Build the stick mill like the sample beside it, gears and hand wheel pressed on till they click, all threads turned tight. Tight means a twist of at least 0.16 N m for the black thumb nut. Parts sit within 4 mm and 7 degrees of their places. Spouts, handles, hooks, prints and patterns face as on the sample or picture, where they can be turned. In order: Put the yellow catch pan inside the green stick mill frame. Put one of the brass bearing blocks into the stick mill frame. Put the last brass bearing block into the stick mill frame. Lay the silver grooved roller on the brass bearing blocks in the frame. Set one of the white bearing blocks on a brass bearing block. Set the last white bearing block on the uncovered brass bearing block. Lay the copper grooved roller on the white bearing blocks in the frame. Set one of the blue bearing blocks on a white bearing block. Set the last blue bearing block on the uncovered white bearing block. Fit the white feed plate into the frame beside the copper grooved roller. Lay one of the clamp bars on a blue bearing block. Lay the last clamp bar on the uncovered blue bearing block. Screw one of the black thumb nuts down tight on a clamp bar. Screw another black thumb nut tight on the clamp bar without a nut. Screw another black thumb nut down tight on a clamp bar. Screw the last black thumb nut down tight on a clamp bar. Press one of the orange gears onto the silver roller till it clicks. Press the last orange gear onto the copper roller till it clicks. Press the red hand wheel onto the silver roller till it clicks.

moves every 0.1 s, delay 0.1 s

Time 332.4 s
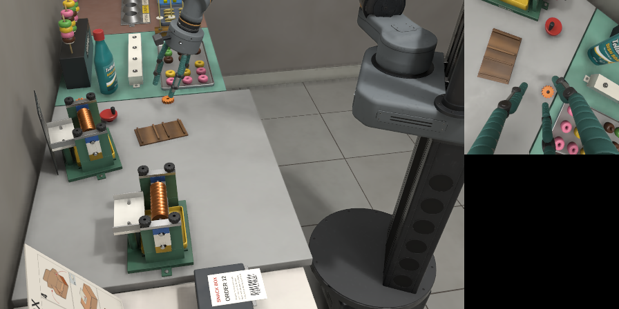C540 R455686561462593499408463516063e536593558

R498500509504499503500
hold
hold
hold
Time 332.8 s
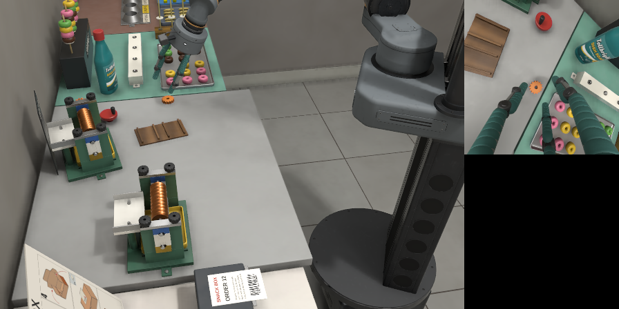C540 R454686567457590505411457511063e539592559

hold
R499503500
R498507500500499500500
R496513501
R495517501
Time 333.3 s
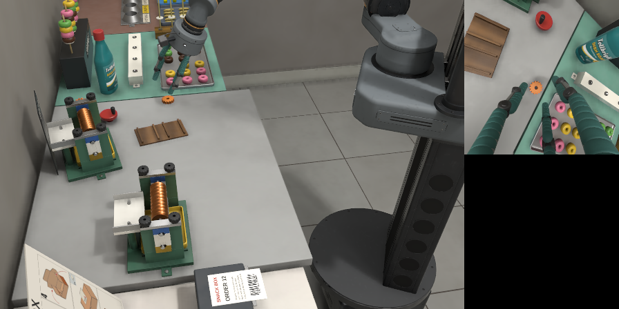C540 R454688566457590505410457511063e538593559

R494520501
R495521501
R495517500e496516500
R496513501
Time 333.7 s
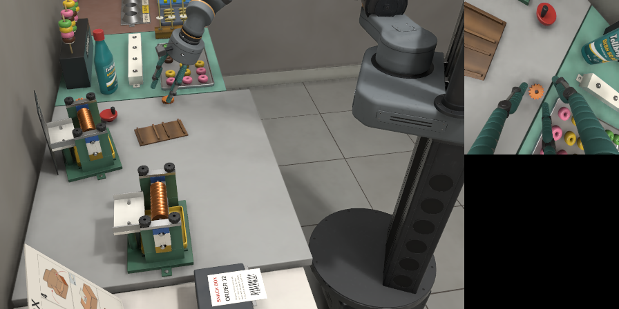C540 R451696567457590505410457510064e534600559

R498508500
R499504500
hold
hold
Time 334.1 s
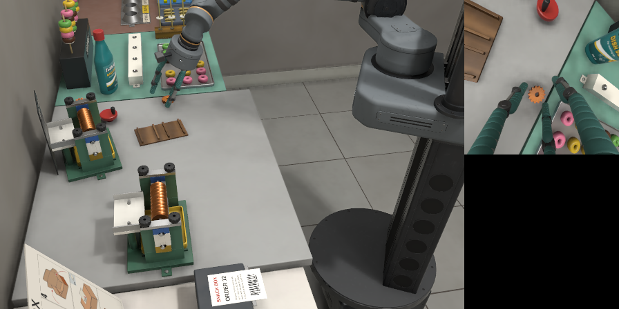C540 R450700567457590505410457511064e533603560

R499502500500500500471
hold
hold
hold
hold
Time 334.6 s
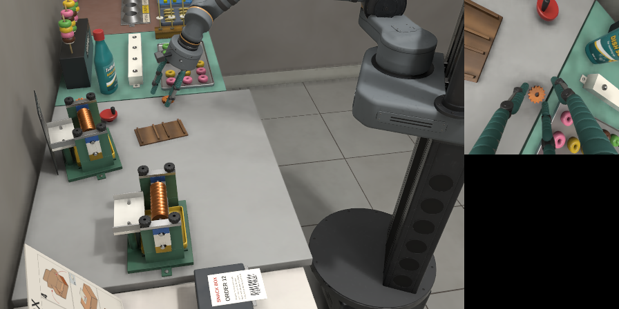C540 R450700567457590505410457511054e533603560

hold
hold
hold
hold
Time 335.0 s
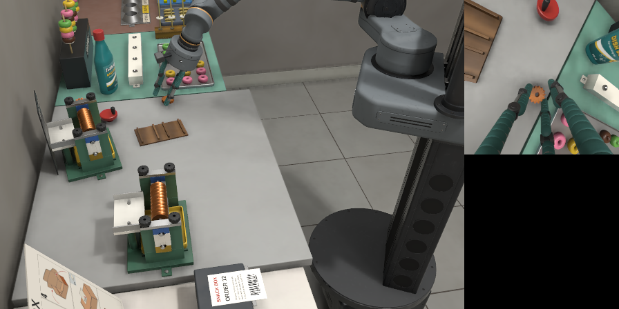C540 R450700567457590505410457511041e533604560

R500500500500500500504
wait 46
R500496500
R501490499
R502481494498501498500
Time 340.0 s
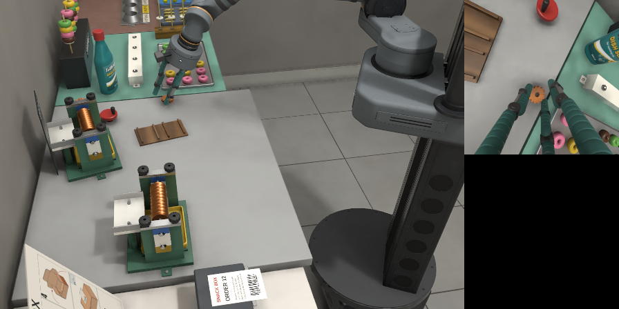C540 R450699567457590505410457511041e533603559

R502476486496503495500
R503477472492507489500
R504482458487510484500
R505488445483513480500
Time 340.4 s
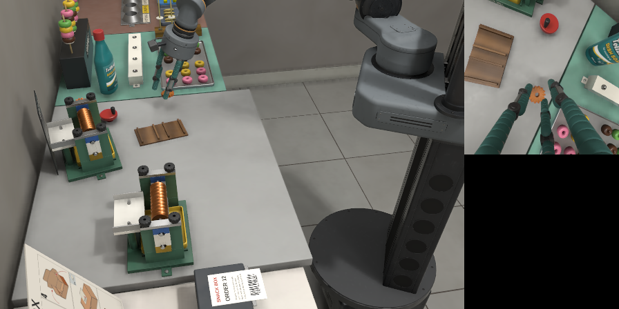C540 R451690561464593501408465518041e531597557

R507494438481515477500
R507496433480516476500
R507496433479515477500
R507495433477515481500
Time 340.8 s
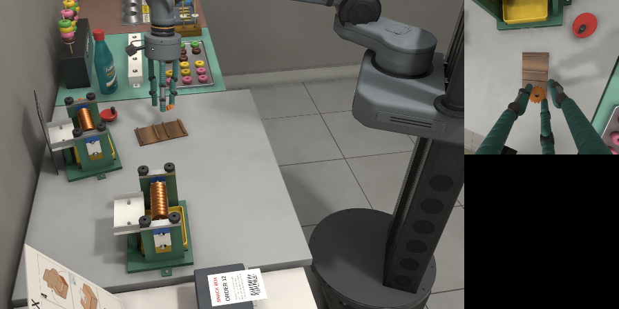C540 R454686535494597478410504543041e515598548

R506494434475515484500
R505493434472515488500e494523498
R504494434470515491500e504521504
R504493435468516493500
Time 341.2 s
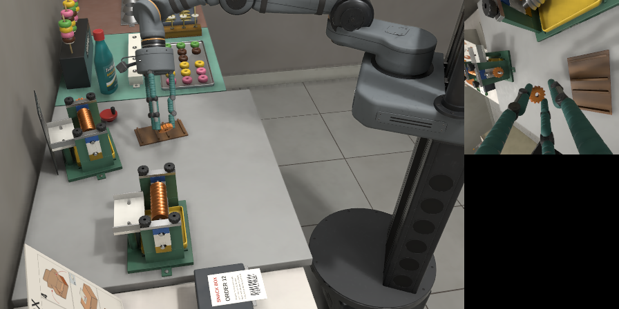C540 R456684502507579439428546552041e507608543

R503493436469516494500
R502495441473515495500
R501498448479512495500
R501502459486508497500
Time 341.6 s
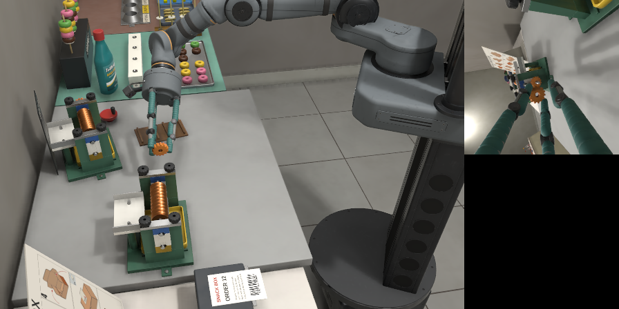C540 R457681475496547412444572540041e510615542

R501505468493505499500e504512486
R500505480
R500503490499501500500
R501503496
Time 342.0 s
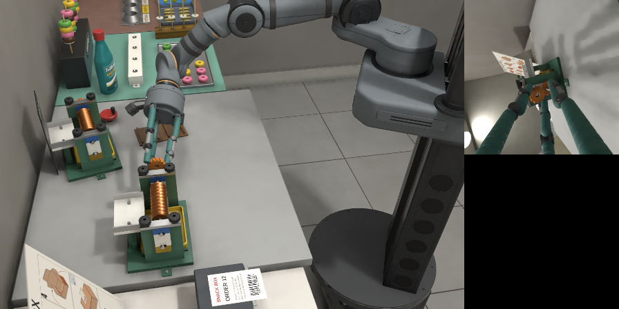C540 R456682462492538408448577536041e511620536

hold
hold
R500500500
hold
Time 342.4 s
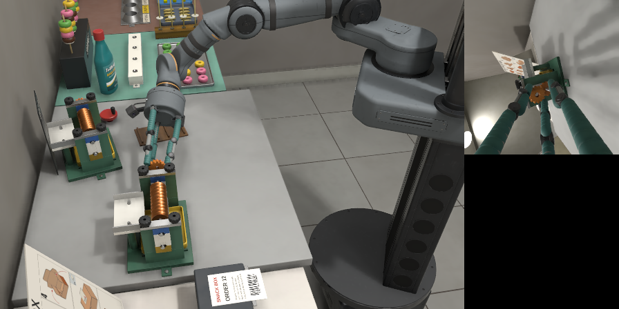C540 R457682462492537407448577536041e511621536

hold
hold
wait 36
R501500498501500500500
R501500496501501500500
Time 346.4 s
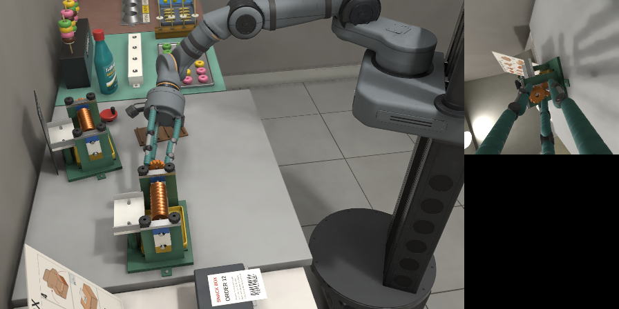C540 R457682462492537408448577536041e511621535

R501499494501501500500
R502499493501501500500
R502500493
R501500494
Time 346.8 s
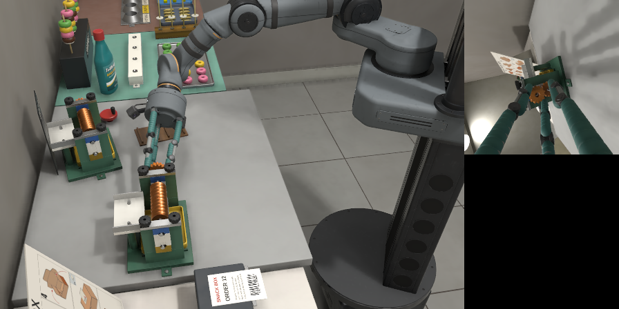C540 R457682459491539408448577538041e512619534

R501500495
R501500495
hold
hold
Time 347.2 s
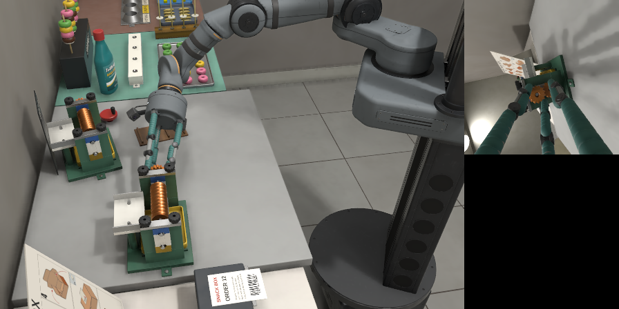C540 R458682457490539408448577538041e512619532

hold
R500500497
R501501494
R501501491
